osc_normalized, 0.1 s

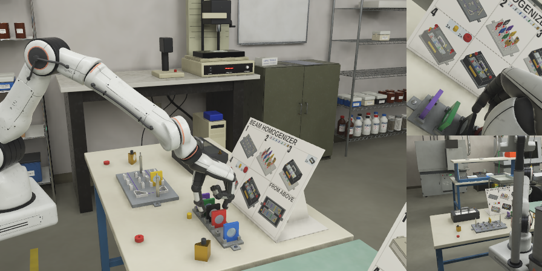R 566 -441 62, 0 0 -100, 97 -25 0, 34, tips 21 28 176, 21 106 178, 9 62 105, -14 58 94, -30 55 84. Camera -135 -1315 625, 58 76 -29, 80 -60 0

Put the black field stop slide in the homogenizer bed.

[-0.002, 0.007, -0.001, 0.000, 0.000, 0.000, 0.49, 0.000, 0.000, 0.000, 0.000, 0.000, 0.000, 0.000, 0.000, 0.000, 0.000, 0.000, 0.000, 0.000, 0.000, 0.000]
